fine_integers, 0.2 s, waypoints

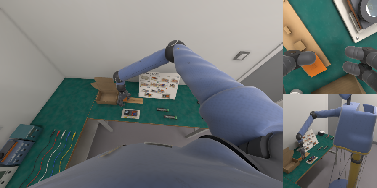R 648 119 55, -1 0 -100, -72 69 1, 48, tips 0 -36 159, 15 34 160, -15 35 160. Base. Head -5 55. Camera 130 -9 934, 57 -5 -82, -9 -100 0
64824,11937,5458,12226,-28805,-50,4760,0,-3563,15911,1517,3430,16027,-1517,3462,16031,0,0,0,-866,9601

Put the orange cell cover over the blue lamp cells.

67593,12447,5039,16640,-26630,-97,4772,0,-3586,15914,1517,3441,16017,-1517,3471,16065,1,-1,-3,-871,9598
